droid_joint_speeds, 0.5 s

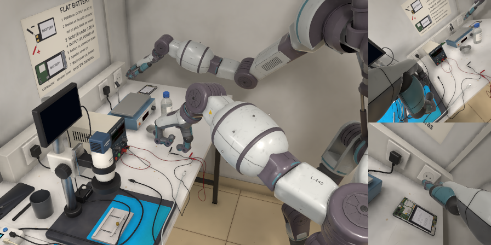R joints 31 41 30 72 20 -68 5, 590 -875 60, -4 -4 -100, 74 -67 0, 41, tips 88 115 99, 36 170 127, 6 184 132. L joints 80 37 -68 115 54 -69 29, 646 -21 225, 0 -1 -100, -73 69 0, 12, tips 24 -36 134, 26 -81 135, 9 -55 92. Torso joints 516. Base. Camera 842 832 872, -22 -82 -53, -97 26 0

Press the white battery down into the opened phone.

[0.00, 0.00, 0.00, 0.00, 0.00, 0.00, 0.00, 1.00, -0.030, -0.098, 0.042, -0.021, -0.203, 0.064, 0.001, -0.257, -0.016, 0.00, 0.00, 0.00, 0.00, 0.00, 0.00, 0.00, 0.90, 0.000, 0.000, 0.000, 0.000, 0.000, 0.000, 0.000, 0.000, 0.000, 0.000, 0.000, 0.000, 0.000]
